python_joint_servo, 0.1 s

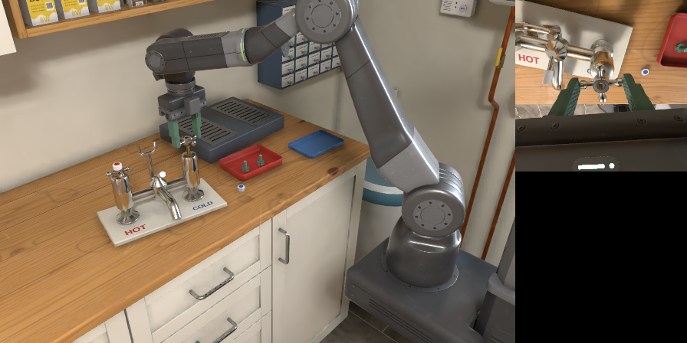R joints -28 40 60 0 80 22, 605 221 188, 0 0 -100, 11 -99 0, 58. Torso joints 484. Camera -264 785 708, 63 -58 -52, -68 -73 -2
arm.servo_j([-0.495, 0.698, 1.054, 0.002, 1.390, 0.389])
arm.gripper.move(0.058)
torso.move(0.484)

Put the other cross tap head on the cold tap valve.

arm.servo_j([-0.495, 0.700, 1.054, 0.002, 1.388, 0.406])
arm.gripper.move(0.048)
